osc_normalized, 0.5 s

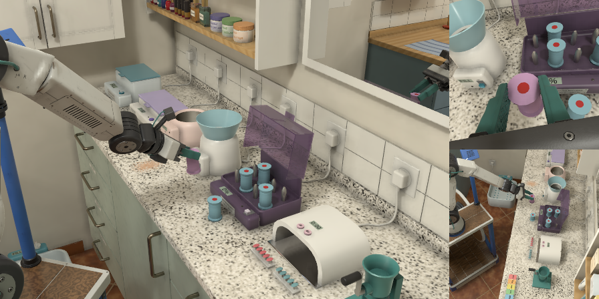R 474 520 171, 48 70 -53, 83 -56 2, 35. Camera 906 -615 803, -25 85 -46, 96 28 -1

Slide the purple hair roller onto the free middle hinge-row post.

[0.646, -0.007, 0.056, -0.042, 0.061, -0.230, 0.40]
